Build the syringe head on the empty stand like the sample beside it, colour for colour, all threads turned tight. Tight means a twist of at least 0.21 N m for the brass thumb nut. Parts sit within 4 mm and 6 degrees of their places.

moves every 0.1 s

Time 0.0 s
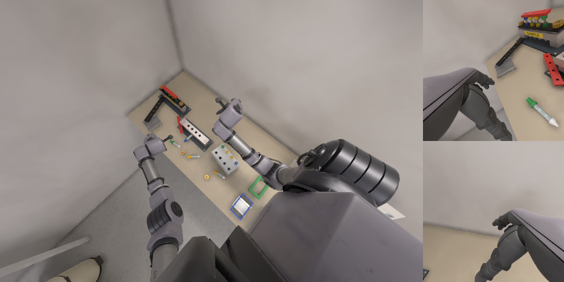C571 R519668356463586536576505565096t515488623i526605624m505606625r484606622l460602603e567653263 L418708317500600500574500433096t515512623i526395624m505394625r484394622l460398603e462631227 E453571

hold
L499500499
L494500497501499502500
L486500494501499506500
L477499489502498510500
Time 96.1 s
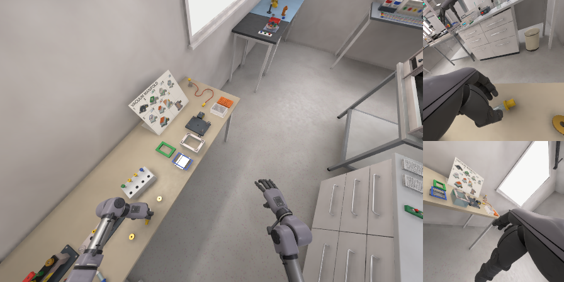C562 R567695274491594533475466591096t515488623i526605624m505606625r484606622l460602603e574645157 L409732247494598482401492490029t515475624i522431625m505431625r489460566l473462559e403645188 E500562

L501499501490485508500
L500500500490485509500
L502501500490485508500
L501500500491485508500
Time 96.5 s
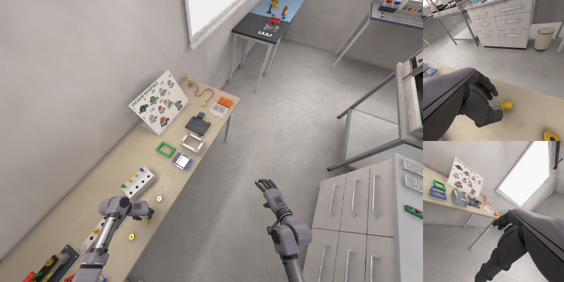C562 R567695274491594533475466591096t515488623i526605624m505606625r484606622l460602603e574645157 L409732246488593466407478471029t515475624i522431625m505431625r489460566l473462559e406647188 E500562

L500500500492485509500
L500500500492485509500
L501500500492484509500
L500500500493484509500
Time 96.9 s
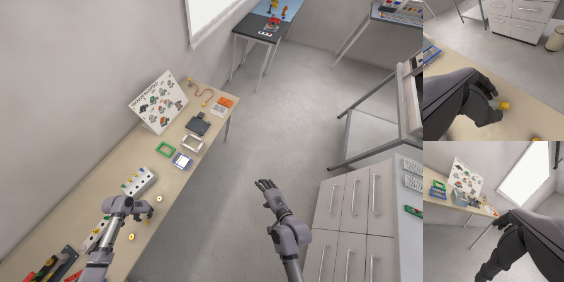C562 R567695274491594533475466591096t515488623i526605624m505606625r484606622l460602603e574645157 L409732246486587453419462455029t515475624i522431625m505431625r489460566l473462559e410649188 E500562

L500500499493484509500
L500500499494484509500
L500500499494484509500
L500500499495483509500
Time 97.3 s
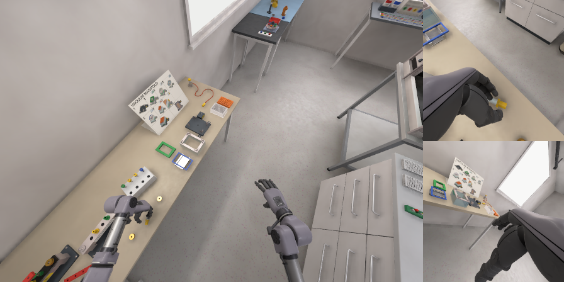C562 R567695274491594533475466591096t515488623i526605624m505606625r484606622l460602603e574645157 L409732245488580442437448442029t515475624i522431625m505431625r489460566l473462559e413650187 E500562

L500500499496483509500
L500500499496483509500
L500500499496483509500
L499500499497483509500
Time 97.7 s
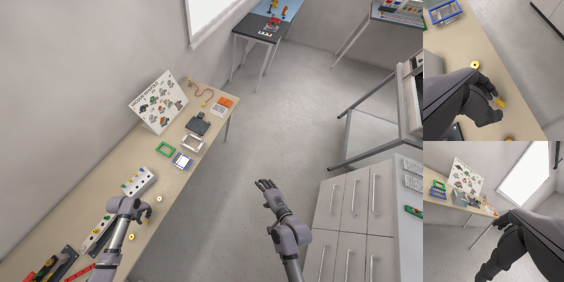C562 R567695274491594533475466591096t515488623i526605624m505606625r484606622l460602603e574645157 L409731244493576435461438432029t515475624i522431625m505431625r489460566l473462559e416651186 E500562

L499500499497483509500
L499500498498483509500
L500500499499483509500
L499499498499483509500
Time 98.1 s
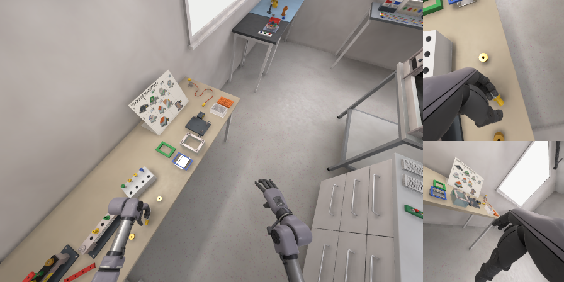C562 R567695274491594533475466591096t515488623i526605624m505606625r484606622l460602603e574645157 L409731243500574432487433427029t515475624i522431625m505431625r489460566l473462559e418652184 E500562

L499499498499483509500
L499499498500482509500
L500500498501482509500
L499499498501483509500
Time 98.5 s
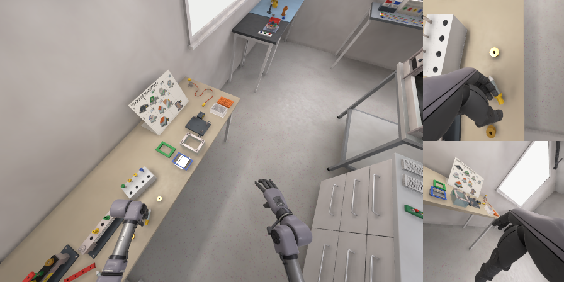C562 R567695274491594533475466591096t515488623i526605624m505606625r484606622l460602603e574645157 L409731243508574434515433427029t515475624i522431625m505431625r489460566l473462559e421652182 E500562

L499499497501483508500
L500499497502483508500
L500499497503483508500
L500499498503483509500
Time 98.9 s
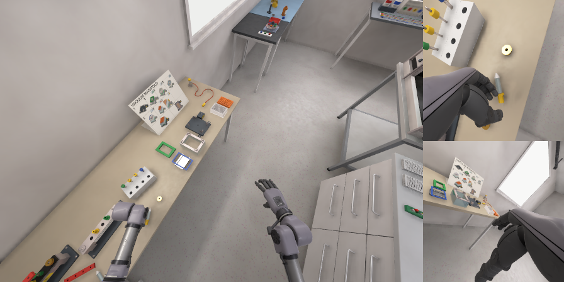C562 R567695274491594533475466591096t515488623i526605624m505606625r484606622l460602603e574645157 L409731242516578439540439432029t515475624i522431625m505431625r489460566l473462559e423652178 E500562

L499499497503483509500
L500499497504483508500
L500499496505483508500
L499499497505483508500
